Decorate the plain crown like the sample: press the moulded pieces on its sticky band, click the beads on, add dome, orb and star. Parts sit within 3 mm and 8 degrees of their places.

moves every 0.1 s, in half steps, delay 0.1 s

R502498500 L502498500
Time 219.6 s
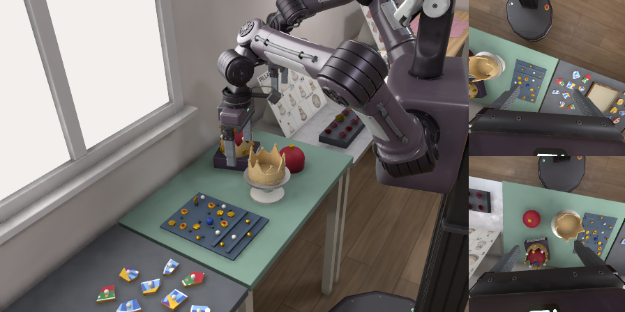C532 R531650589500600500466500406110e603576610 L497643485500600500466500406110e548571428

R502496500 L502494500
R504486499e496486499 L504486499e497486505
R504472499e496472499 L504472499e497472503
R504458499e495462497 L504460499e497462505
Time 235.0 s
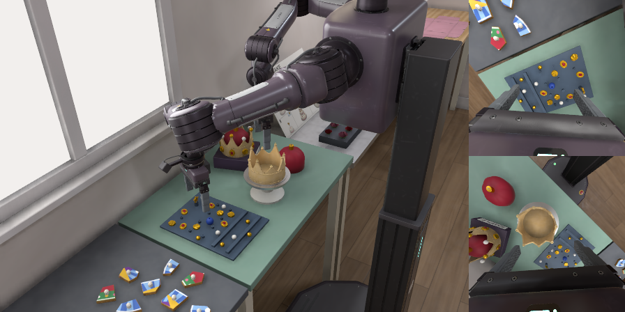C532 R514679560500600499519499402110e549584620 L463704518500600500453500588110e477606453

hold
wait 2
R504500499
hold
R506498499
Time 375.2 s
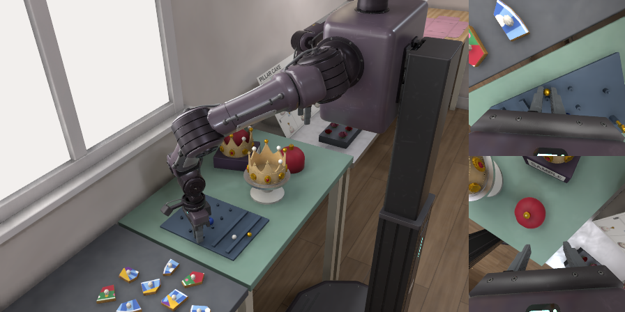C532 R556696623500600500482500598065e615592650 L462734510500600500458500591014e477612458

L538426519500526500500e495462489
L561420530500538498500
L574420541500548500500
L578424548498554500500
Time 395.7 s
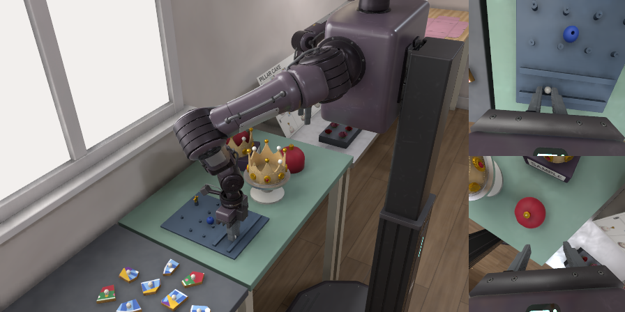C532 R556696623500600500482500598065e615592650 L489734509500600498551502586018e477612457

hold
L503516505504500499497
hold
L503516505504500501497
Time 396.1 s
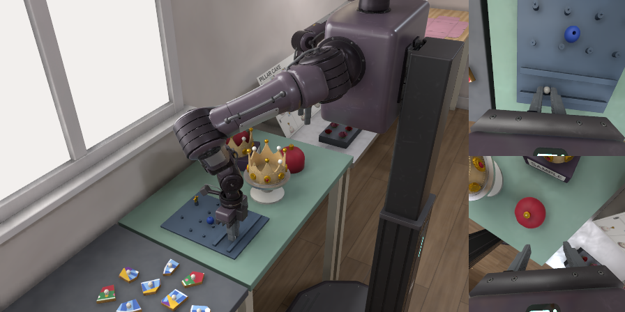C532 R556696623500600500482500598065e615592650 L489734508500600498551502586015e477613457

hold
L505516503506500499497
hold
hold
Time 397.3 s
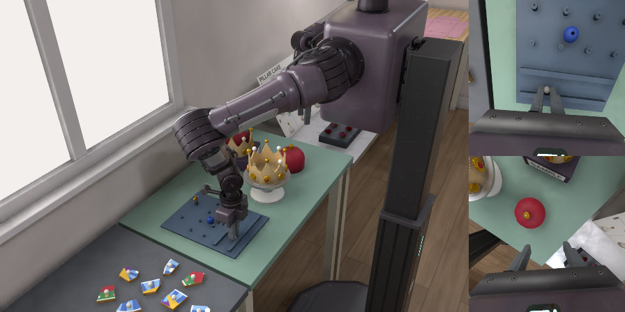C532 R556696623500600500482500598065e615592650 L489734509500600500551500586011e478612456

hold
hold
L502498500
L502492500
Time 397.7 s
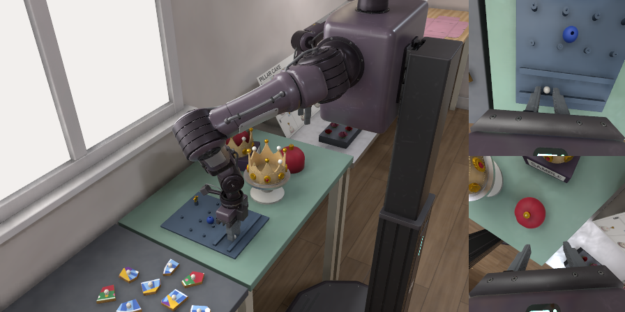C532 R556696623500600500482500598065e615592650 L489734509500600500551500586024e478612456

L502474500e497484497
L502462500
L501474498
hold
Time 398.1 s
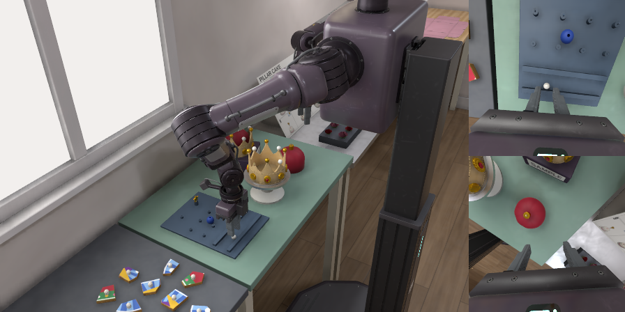C532 R556696623500600500482500598065e615592650 L489728509500600500551500586024e478609453

hold
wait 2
L502496500
hold
L502506500
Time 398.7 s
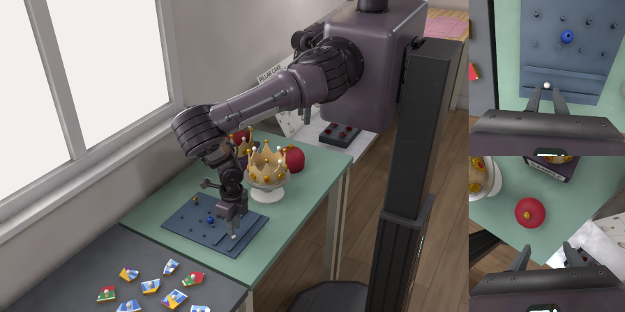C532 R556696623500600500482500598065e615592650 L489728509500600500551500586024e478609453

L501518498
L501516498
hold
hold
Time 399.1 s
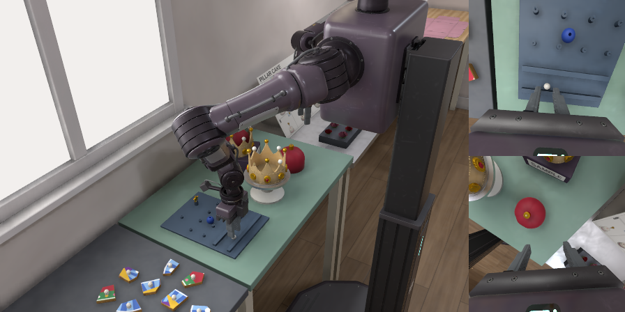C532 R556696623500600500482500598065e615592650 L489731509500600500551500586024e478610454

hold
hold
hold
L500498500
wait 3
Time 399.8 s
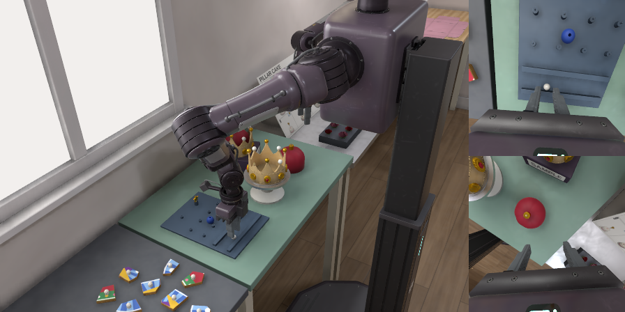C532 R556696623500600500482500598065e615592650 L489730509500600500551500586024e478610454

L500514498
L500530498
L500528500
L502518500
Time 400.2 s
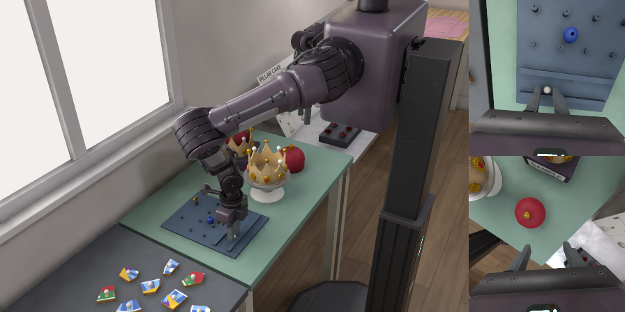C532 R556696623500600500482500598065e615592650 L488736509500600500551500586024e477613456

L502508500500500500500
hold
hold
L501498498500500500497
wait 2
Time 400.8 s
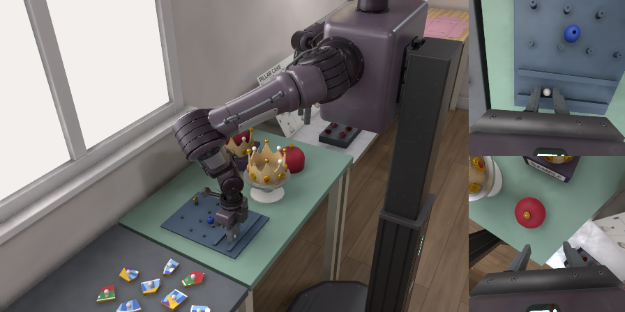C532 R556696623500600500482500598065e615592650 L489736509500600500551500586024e477613457

hold
L500500500500500500497
hold
L501498498500500500497
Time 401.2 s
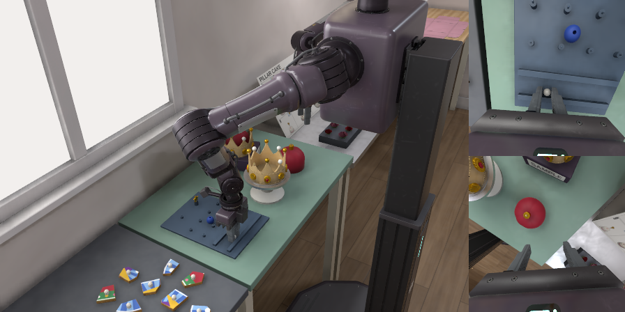C532 R556696623500600500482500598065e615592650 L489736509500600500551500586018e477613457

L501498498
L502500500500500500497
L502500500
L502500500500500500497
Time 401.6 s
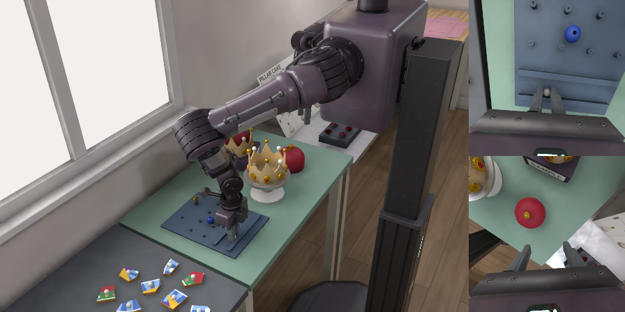C532 R556696623500600500482500598065e615592650 L489736509500600500551500586014e477613457

hold
hold
L504476507500504500500
L509452518500512500500
L516438539500526500500
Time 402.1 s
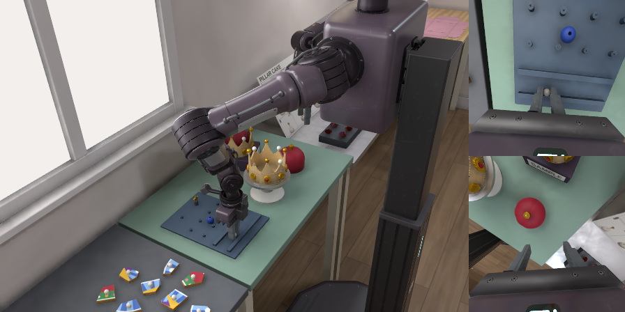C532 R556696623500600500482500598065e615592650 L490729512500600500557500582014e477611457

L525434560500540500500e481478546
L531432573500550500500e477476566
L532432577500558500500e480476575
L532434579500562500500
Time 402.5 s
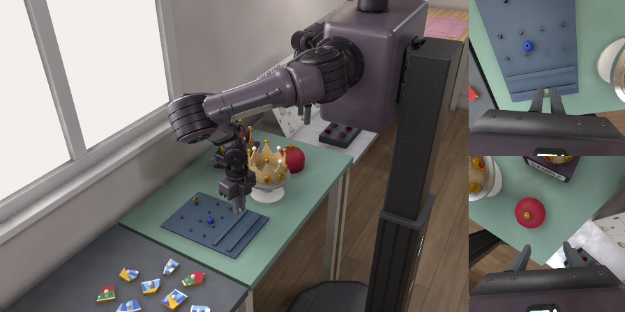C532 R556696623500600500482500598065e615592650 L495716526500600500581500558014e473606468

L534436576498562500500
L534436576500560500500
L534436578500558500500
L531442575500550500500
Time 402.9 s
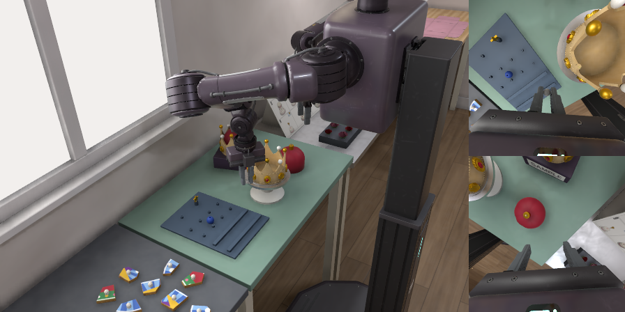C532 R556696623500600500482500598065e615592650 L503700546500600500599500510014e471600487

L528452569500542500500
L521474552500528500500
L515496533500514500500
L508504515
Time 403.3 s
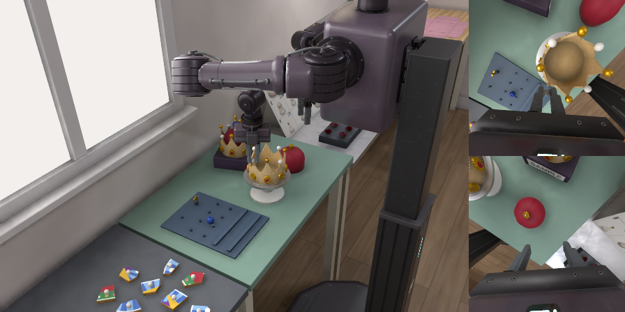C532 R556696623500600500482500598065e615592650 L507696557499600499600501492014e472597500

hold
hold
hold
hold
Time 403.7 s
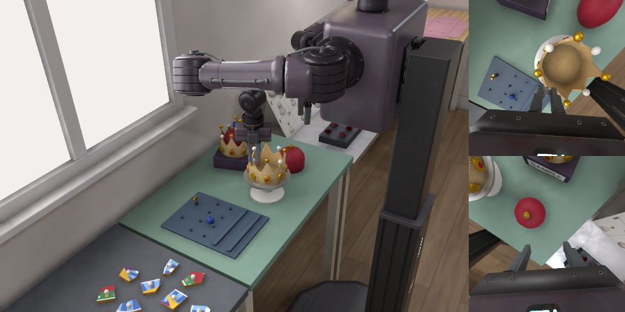C532 R556696623500600500482500598065e615592650 L507696557499600499600501492014e473597500

hold
hold
L501500496
hold
hold
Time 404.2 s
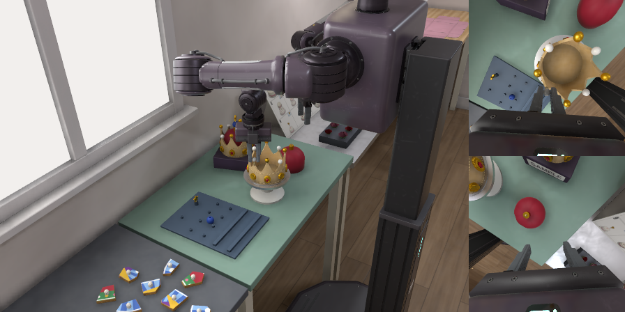C532 R556696623500600500482500598065e615592650 L507697557499600499600500492014e473597500

hold
L500502498
L500504498
L499508496
L499508496
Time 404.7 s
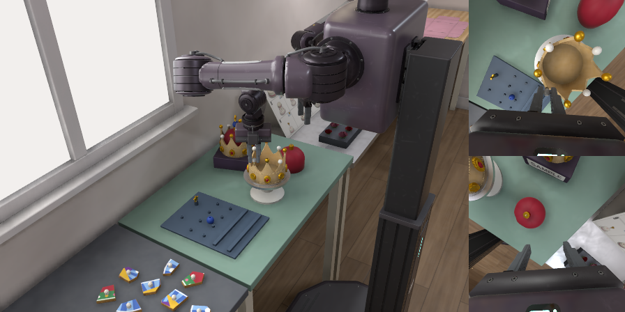C532 R556696623500600500482500598065e615592650 L507697557499600499600500492014e473598500

hold
L501500498
L501500498
hold
hold
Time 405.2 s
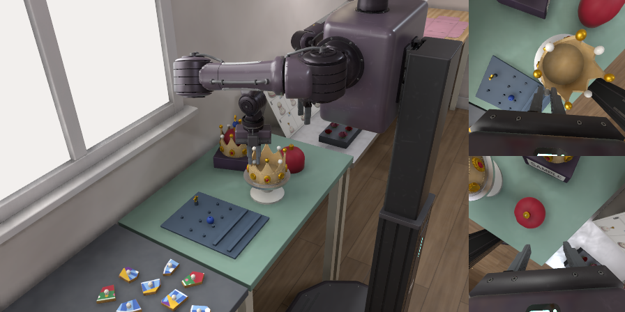C532 R556696623500600500482500598065e615592650 L507699557499600499600501492014e473598500

L500502498
L500506498
hold
hold
L501502496500500500510
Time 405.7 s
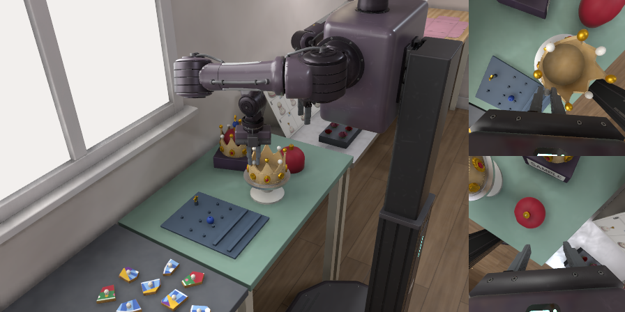C532 R556696623500600500482500598065e615592650 L507699557499600499600501492014e473599500

L501502496500500500507
hold
hold
hold
hold
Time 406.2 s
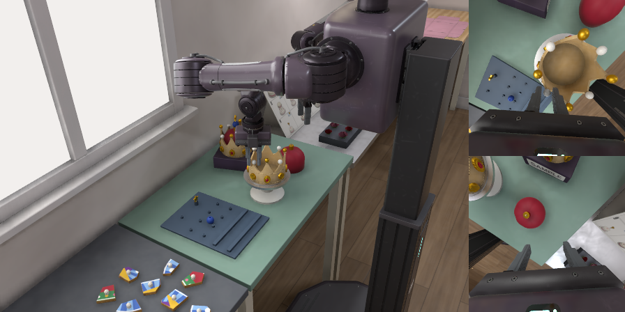C532 R556696623500600500482500598065e615592650 L507700557499600499600501492021e473599500

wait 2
L501484498e498482500
L498468500500500500479e498476499
L492458518
L486458536
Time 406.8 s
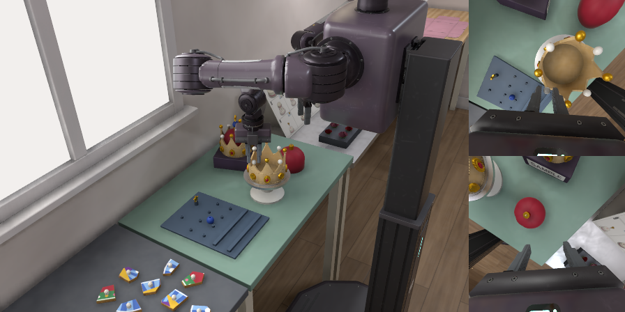C532 R556696623500600500482500598065e615592650 L507695557499600499600500492021e473595501

L485476545
L484494543
L490506525
L498508507
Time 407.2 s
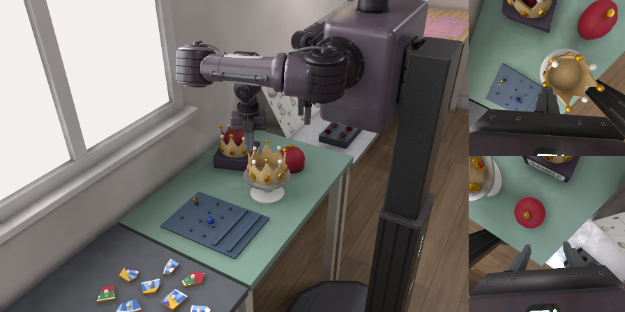C532 R556696623500600500482500598065e615592650 L503691568500600499600500492000e475594507

L501504496502500500500
hold
hold
hold
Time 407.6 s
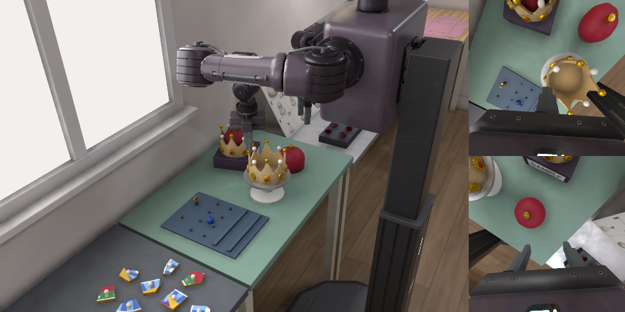C532 R556696623500600500482500598065e615592650 L503692567500600500600500492000e474594506

L501510498
L501516496
L500516494
hold
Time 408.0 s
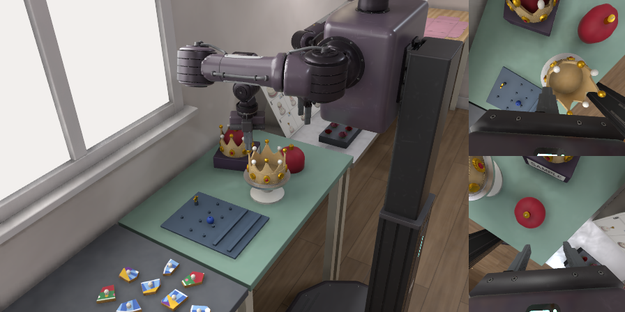C532 R557696623500600500482500598065e615592650 L503692568499600500600501492000e474594506

hold
L500520492
L501522489
L501524487
hold
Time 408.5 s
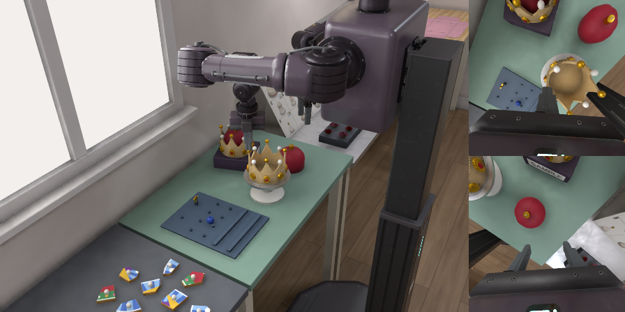C532 R557696623500600500482500598065e615592650 L503692568499600501600501492000e474594506

hold
hold
L501526489
L501530487
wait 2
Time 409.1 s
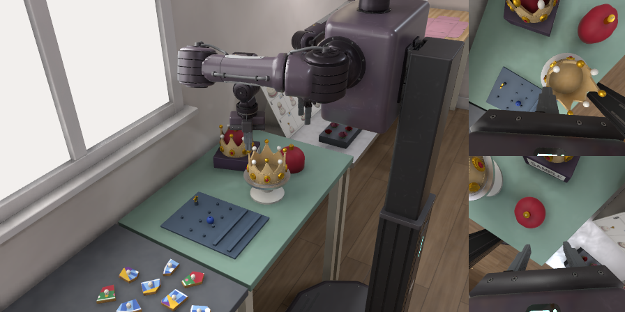C532 R557696623500600500482500598065e615592650 L503692568499600501600501492000e474594506

hold
L500510494
L502494491
L510492475
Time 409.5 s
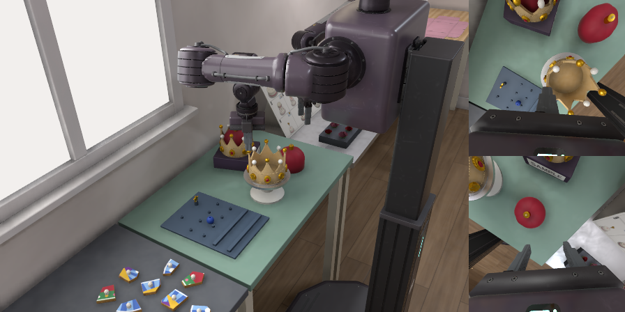C532 R556696623500600500482500598065e615592650 L503692567500600500600500492000e474594506

L519496452
L521514445
L517530454
L508528475
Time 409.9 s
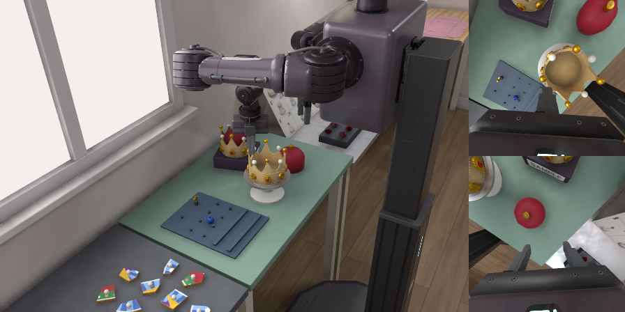C532 R556696623500600500482500598065e616592650 L506693558500600500600500492000e472596500

L502516491
L499512496
L500518494
hold
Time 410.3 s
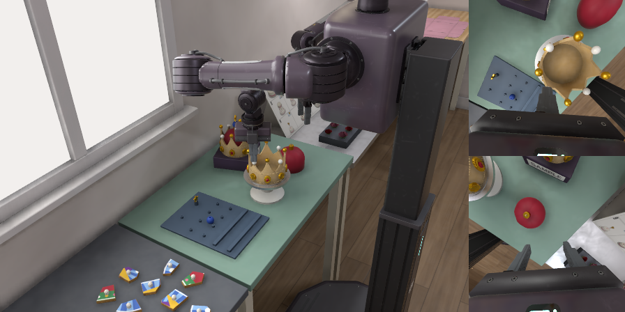C532 R556696623500600500482500598065e615592650 L507696557500600500600500492000e472597499

hold
hold
L501504496
L505490495
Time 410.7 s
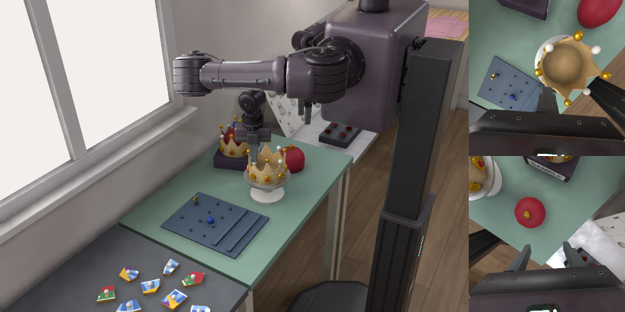C532 R556696623500600500482500598065e615592650 L507696557500600500600500492000e472597499

L522472488
L540460480e500476506
L549474475
L546496476
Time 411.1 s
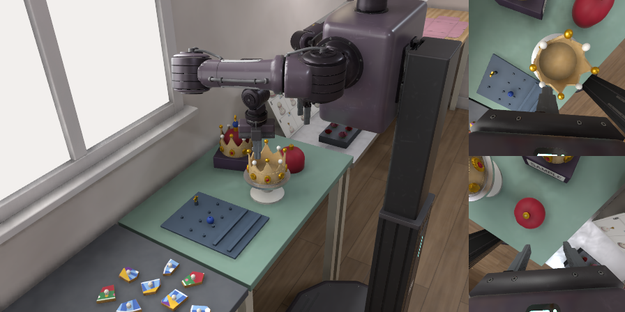C532 R556696623500600500482500598065e616592650 L514691553500600500600500492000e473594500

L527508485
L507510494
L500512498
L499516496
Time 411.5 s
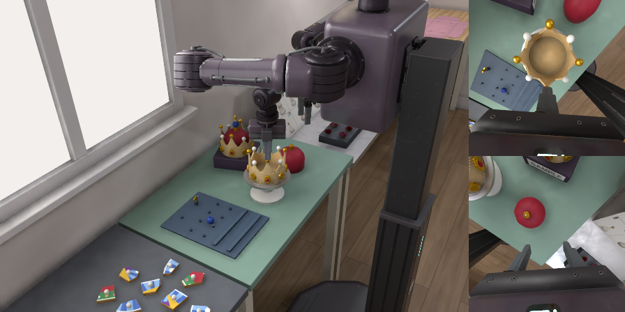C532 R556696623500600500482500598065e615592650 L518692552500600500600500492000e473595501

L501516496
hold
hold
L499516494
